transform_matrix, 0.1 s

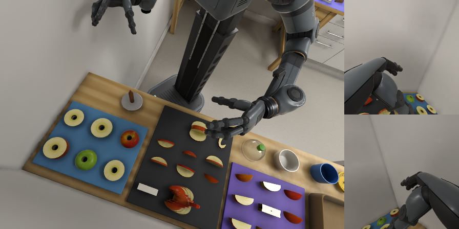R 399 -64 250, 56 74 -37, 81 -40 44, 96, tips 17 -13 122, 29 106 123, 6 107 125, -18 107 121. L 362 362 268, 57 -73 -37, -82 -47 -32, 96, tips 17 13 122, 29 -106 123, 6 -107 125, -13 -41 67. Base. Camera 606 386 660, -34 -21 -92, -77 63 15
right matrix: -0.178 0.806 0.564 0.399 0.543 -0.397 0.740 -0.064 0.821 0.438 -0.367 0.250; gripper: 0.096; thumb: 0.017 -0.013 0.122; index: 0.029 0.106 0.123; middle: 0.006 0.107 0.125; ring: -0.018 0.107 0.121
left matrix: -0.059 -0.819 0.571 0.362 -0.490 -0.474 -0.731 0.362 0.870 -0.323 -0.373 0.268; gripper: 0.096; thumb: 0.017 0.013 0.122; index: 0.029 -0.106 0.123; middle: 0.006 -0.107 0.125; ring: -0.013 -0.041 0.067
base: 0.000 0.000 0.000

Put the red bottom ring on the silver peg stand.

left matrix: -0.097 -0.771 0.629 0.381 -0.474 -0.520 -0.710 0.371 0.875 -0.367 -0.315 0.275
